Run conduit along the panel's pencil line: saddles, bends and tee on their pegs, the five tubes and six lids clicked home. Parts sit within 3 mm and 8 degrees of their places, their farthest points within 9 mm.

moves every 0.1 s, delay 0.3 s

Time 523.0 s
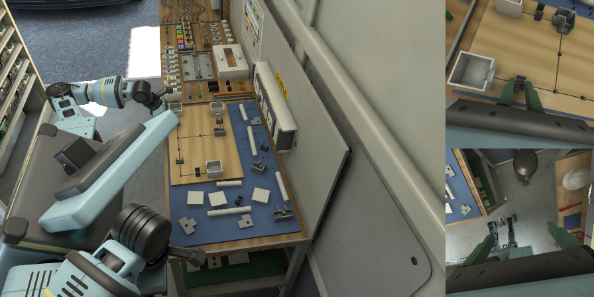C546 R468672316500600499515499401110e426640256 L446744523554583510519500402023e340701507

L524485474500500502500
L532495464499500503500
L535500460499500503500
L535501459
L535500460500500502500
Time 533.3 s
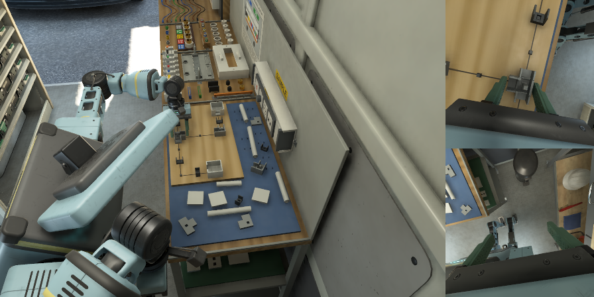C546 R468672316500600499515499401110e426640256 L452744502506595469401501484053e372696520

L546496495498484496500
L549499493498484496500
L549500492497483496500
L550500492496483495500
L550500493496483495500e531499498
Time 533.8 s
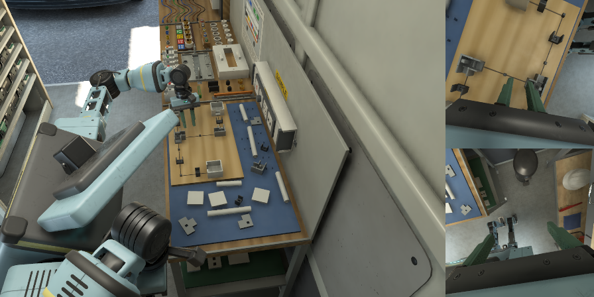C546 R468672316500600499515499401110e426640256 L466733504515594469405504468027e382695521

L550500493496483495500e531499496
L550499493495484495500e530499495
L549500493494484495500
L549499493494484495500
L549500492493484495500
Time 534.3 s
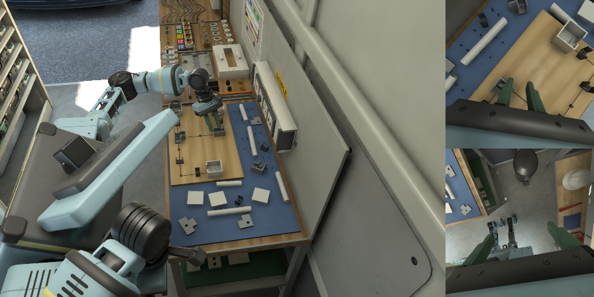C546 R468672316500600499515499401110e426640256 L493732500532590470421507439027e400696520

L549500493492484495500
L547501493492485495500
L540505493494489496500
L531510493496493497500
L520511495
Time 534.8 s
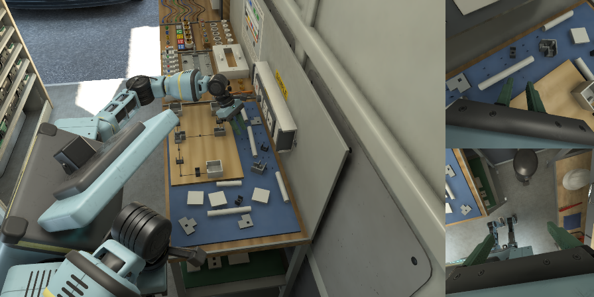C546 R468672316500600499515499401110e426640256 L521732496548582470443503418027e418698516

L510510497e506499496
L503505498e501498499
L500501500500499500500
hold
L500501500
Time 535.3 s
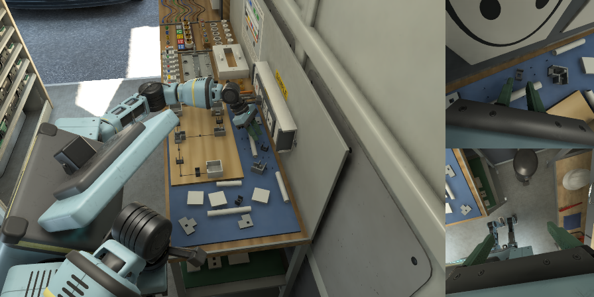C546 R468672316500600499515499401110e426640256 L535736493555578470453499412027e428700510

hold
hold
L502503498
L505508497
L510514495
L513518493
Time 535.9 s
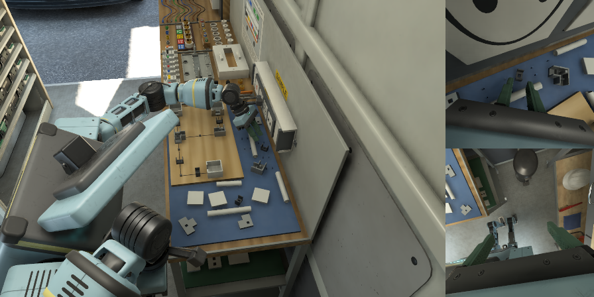C546 R468672316500600499515499401110e426640256 L535737493555578471454499411027e428700510

L514519493
L513519493
L509514495
L506509497
L503504499
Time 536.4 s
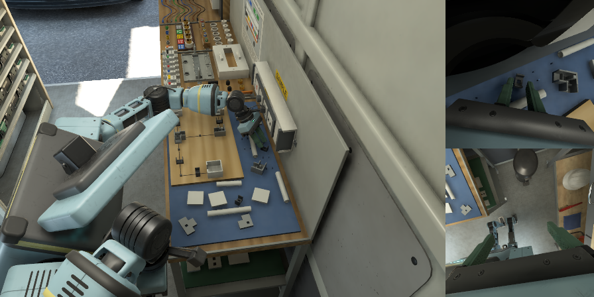C546 R468672316500600499515499401110e426640256 L541744490555578471454499411027e433703507

hold
hold
L500500500501500500481
hold
hold
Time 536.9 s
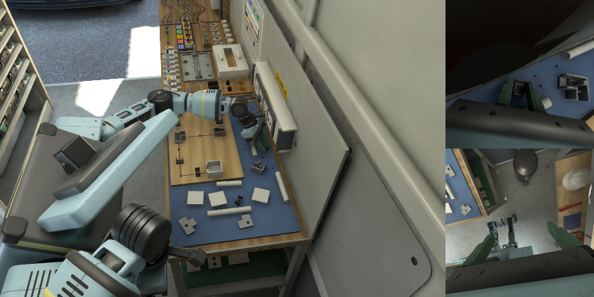C546 R468672316500600499515499401110e426640256 L544749489555578471454499411027e436705505

hold
hold
hold
L495493502
L489485505
L481475509
